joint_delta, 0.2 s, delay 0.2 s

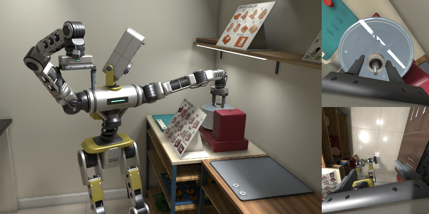R joints -22 147 46 70 -42 112 -156, 402 -279 517, 0 0 -100, 0 -100 0, 110. L joints 127 56 77 59 64 85 -12, 54 747 237, 0 0 -100, 97 25 -1, 61. Torso joints 416. Base. Camera 1455 -557 749, -82 50 -27, 52 86 2

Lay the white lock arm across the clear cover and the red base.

L503498494496500506503500 B500500500
